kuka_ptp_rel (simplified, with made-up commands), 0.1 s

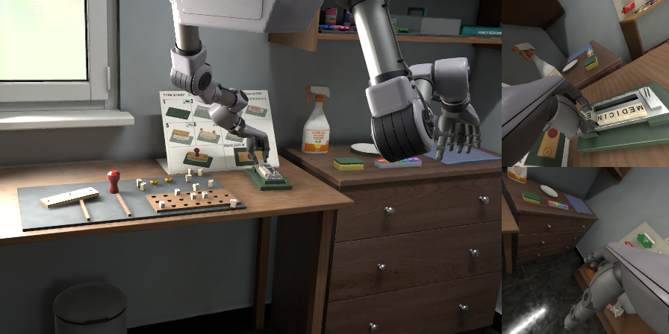R joints -19 28 129 16 -71 18, 385 -348 1072, 0 0 -100, 100 0 0, 96, tips 15 -12 123, 26 105 124, 5 106 125, -16 106 122, -40 102 103. L joints 20 15 52 59 -39 -57, 570 336 866, 18 -14 -97, -91 35 -21, 6, tips 16 -32 124, 22 -59 126, 5 -45 63, -12 -43 56, -28 -40 51. Torso joints 668. Base. Camera -994 -750 1413, 78 56 -29, 60 -80 6

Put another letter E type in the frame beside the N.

R: PTP_REL {A1 0.05, A2 0.00, A3 -0.02, A4 0.01, A5 -0.01, A6 -0.01}
L: PTP_REL {A1 0.48, A2 -0.04, A3 -1.18, A4 0.73, A5 0.32, A6 -1.06}
L: GRIP(0.0)
